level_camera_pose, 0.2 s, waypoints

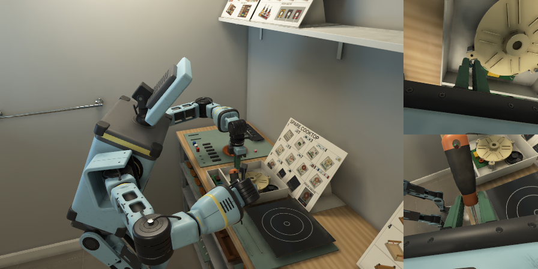R 104 671 923, -3 60 80, 99 -7 9, 26. L 143 771 1293, 0 100 0, 28 0 -96, 8. Base. Camera 855, -2 42 91, 100 4 0
R526668481497560580599493509026 L536693573500600500528500404008 B500500500

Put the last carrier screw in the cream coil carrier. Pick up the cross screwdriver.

R524665481499541591600495504000 L536696573499600500528500404000
